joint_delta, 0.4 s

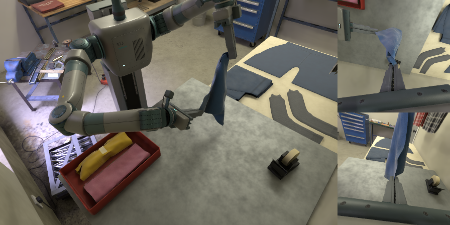R joints 85 32 -76 83 -51 58 -59, 679 22 229, -6 87 -49, 99 11 9, 2. L joints 125 25 -89 77 -81 101 -96, 686 158 450, 37 5 -93, -50 86 -15, 3. Torso joints 658. Base. Camera 1130 -391 887, -58 35 -73, 56 83 -5

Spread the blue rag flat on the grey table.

R562504463497458527532498 L498517496515498490603498 T504 B500500500
